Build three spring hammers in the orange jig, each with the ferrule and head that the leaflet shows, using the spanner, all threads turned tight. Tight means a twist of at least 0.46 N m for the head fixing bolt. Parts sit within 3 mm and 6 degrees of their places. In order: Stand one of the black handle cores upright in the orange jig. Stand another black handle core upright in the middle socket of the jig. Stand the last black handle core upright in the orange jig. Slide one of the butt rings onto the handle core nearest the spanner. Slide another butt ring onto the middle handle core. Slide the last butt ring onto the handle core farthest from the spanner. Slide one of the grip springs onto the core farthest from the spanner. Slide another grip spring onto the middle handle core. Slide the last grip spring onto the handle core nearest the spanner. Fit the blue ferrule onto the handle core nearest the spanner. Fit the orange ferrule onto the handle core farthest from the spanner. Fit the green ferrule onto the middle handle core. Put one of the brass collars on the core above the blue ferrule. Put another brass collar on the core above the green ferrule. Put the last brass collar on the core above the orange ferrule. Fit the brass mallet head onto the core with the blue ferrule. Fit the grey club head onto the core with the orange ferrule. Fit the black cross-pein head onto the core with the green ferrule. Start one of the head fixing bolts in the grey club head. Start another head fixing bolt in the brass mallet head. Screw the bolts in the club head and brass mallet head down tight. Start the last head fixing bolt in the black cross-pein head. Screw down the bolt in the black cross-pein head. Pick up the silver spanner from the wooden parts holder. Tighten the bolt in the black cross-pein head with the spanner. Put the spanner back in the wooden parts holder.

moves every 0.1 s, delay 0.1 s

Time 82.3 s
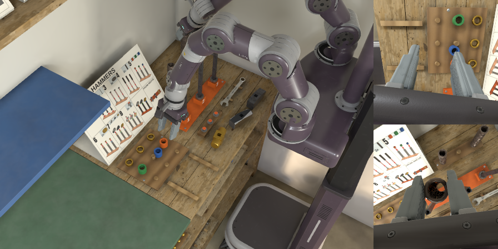C552 R500757561467584543579499561033e575669534 L488802479482597481426500567046e528685475

R502495457
R503506471
R503507486
R502501496
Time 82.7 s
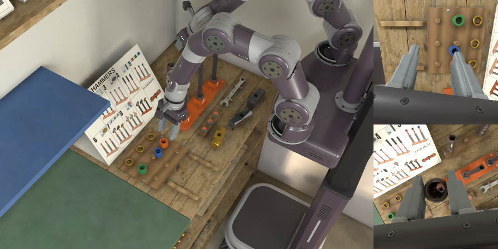C552 R500757545467584543579500561033e576668525 L488802478482597481426500567046e528685475

L502499501
hold
R502498499
R503501499
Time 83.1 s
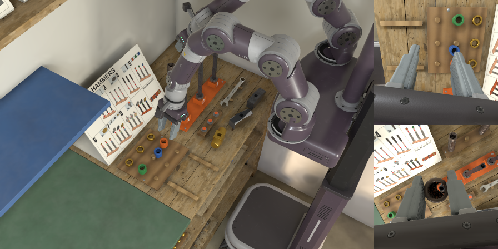C552 R500757545467584543579500562033e576668524 L488802479482597481426500567046e528685475

R503504499
R503505499
R503506500
R503506500
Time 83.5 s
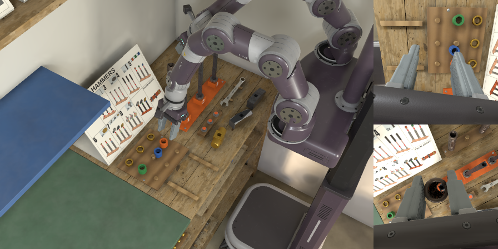C552 R501759544466584543579500562033e575669524 L488802478482597481426500567046e528685475

R503505500
R502502500
hold
hold
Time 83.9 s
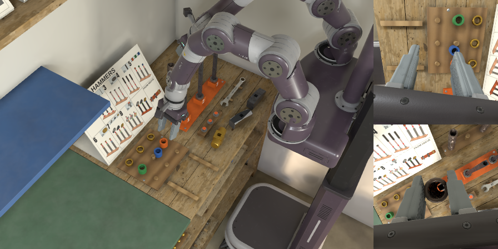C552 R501762544466584543579500562033e574670524 L488802478482597481426500567046e528685475

R502504500
R502512500
R502524500
R502534500
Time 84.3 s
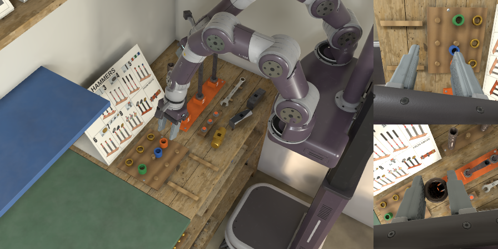C552 R501766544466584543579500562033e573672524 L488802478482597481426500567046e528685475

R503540500
R503543500
R503544500
R503544500
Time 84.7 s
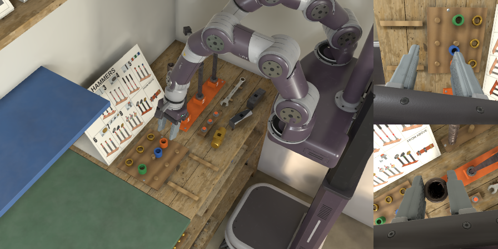C552 R500784545466584543579500562033e566682523 L488802478482597481426500567046e528685475

R503543500
R503542500
R503541500
R503538500
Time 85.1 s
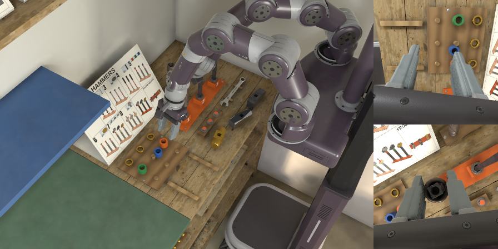C552 R500803545466583543579500562033e560696523 L488802478482597481426500567046e528685475

R503528500
R503519500
R503510500
hold
